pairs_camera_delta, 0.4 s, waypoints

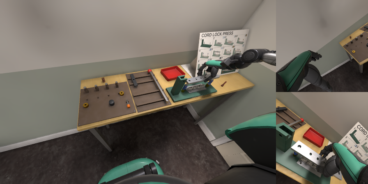R 377 -84 578, -6 64 77, -31 -74 60, 30, tips 15 24 124, 23 69 126, 5 69 126, -10 43 56, -22 41 51. L -425 -6 122, -4 64 77, 31 74 -60, 96, tips 15 12 123, 21 -106 124, 4 -106 125, -13 -107 122, -28 -104 102. Base. Head -18 42. Camera 480, 5 -64 -77

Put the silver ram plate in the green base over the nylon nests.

R: position x=+0 y=+3 z=+5 grip=-15 thumb thumb_x=+3 thumb_y=+35 thumb_z=-13 index index_x=-2 index_y=-20 index_z=-6 middle middle_x=+0 middle_y=-16 middle_z=-7 ring ring_x=+0 ring_y=-1 ring_z=-1 little little_x=+1 little_y=-1 little_z=+1 | L: position x=+0 y=+0 z=+0 | base forward=+0 left=+0 turn_left=+0.0
